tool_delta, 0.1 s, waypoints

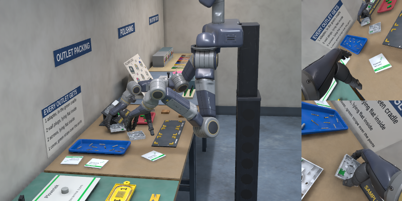R -223 724 2002, 0 100 0, -97 0 -24, 80, tips 15 -1 124, 24 94 125, 7 94 125, -9 40 58, -21 40 52. L -64 592 1568, 0 100 0, 75 0 -66, 96, tips 15 12 123, 21 -106 124, 4 -106 125, -13 -107 122, -28 -104 102. Base. Camera 756, -1 28 96, 100 4 0

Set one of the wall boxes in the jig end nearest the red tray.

R500500478500500500486t501520501i500489501m500491500r500500500l501500501 L500500500500500500500 B499500500
